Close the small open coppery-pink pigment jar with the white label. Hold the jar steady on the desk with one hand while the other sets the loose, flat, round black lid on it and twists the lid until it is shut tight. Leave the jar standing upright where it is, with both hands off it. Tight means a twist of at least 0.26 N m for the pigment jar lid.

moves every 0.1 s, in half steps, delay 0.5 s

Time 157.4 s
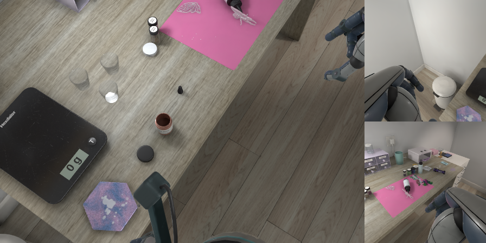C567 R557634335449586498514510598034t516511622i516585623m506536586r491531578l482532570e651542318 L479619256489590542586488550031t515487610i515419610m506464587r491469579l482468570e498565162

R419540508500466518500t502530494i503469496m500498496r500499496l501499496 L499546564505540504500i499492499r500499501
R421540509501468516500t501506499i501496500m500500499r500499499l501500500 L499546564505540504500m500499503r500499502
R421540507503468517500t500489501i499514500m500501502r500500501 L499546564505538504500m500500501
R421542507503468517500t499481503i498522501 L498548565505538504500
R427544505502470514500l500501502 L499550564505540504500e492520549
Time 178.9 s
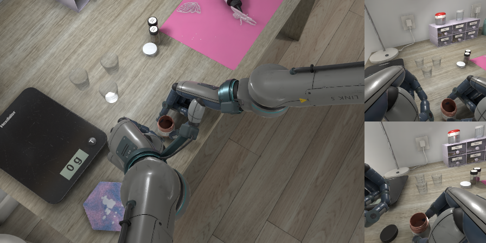C567 R490679324440566454438499578011t515522622i516563622m507532570r492529565l483531557e604606303 L483667314527587542584500446000t517460604i520448602m507466579r492470571l483469563e493581207

L492518489500506500500t499520503i497476503m500499503r500499506l500500502
L493520492500506500500t499515502i498483501m500499503r500499503l500500502
L494522493500506500500t499508500m500499503r500499503l500499506
L496522494500506500500m500499505
L498522495500506500500t500502499
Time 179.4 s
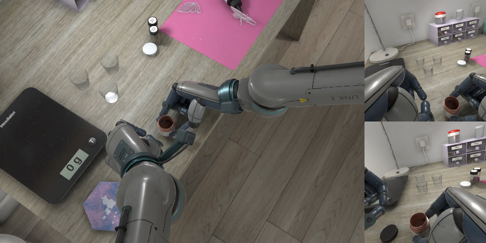C567 R490679324440566454438499578011t514522622i516563622m507532570r492529565l483531557e604606303 L482669312528587541583500444000t517463605i519442603m507466580r492470573l483469564e493581206

L497520496500506500500
L497522496500506500500
L496524498500506500500
L498522499500506500500
L498522499500506500500
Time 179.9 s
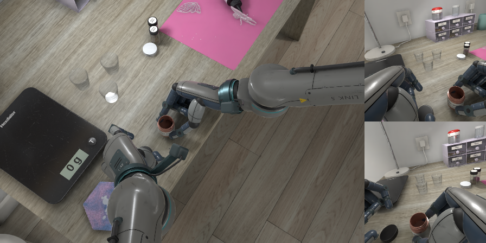C567 R490679324440566454438499578011t514522622i516563622m507532570r492529565l483531557e604606303 L481674310530587540580500440024t516482607i516421605m507464585r492469578l482468570e493583206

L498522499500506500500
L498516499
L500512500
L502508501
L500506500
